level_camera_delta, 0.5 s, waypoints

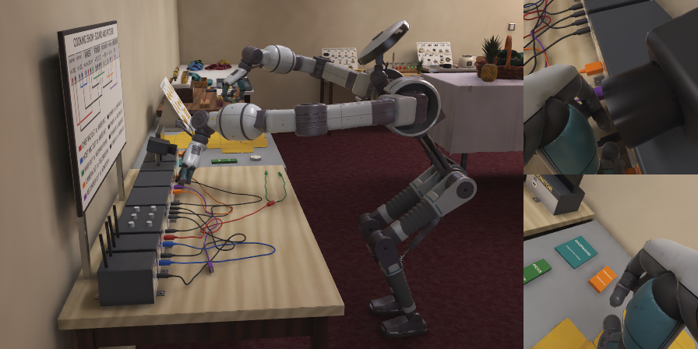R -141 475 2682, 0 100 1, -89 0 -45, 4, tips 24 41 134, 26 76 136, 8 54 93. L -316 669 2016, -39 91 13, -12 -19 97, 8, tips 25 -38 133, 26 -78 135, 9 -54 89. Base. Camera 702, 0 30 95, 100 0 0

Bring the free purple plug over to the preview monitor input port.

R501505477499501500509t500493500i499507500m500500499 L508482497500500500499t500500500i500500500m500500503 B500500500
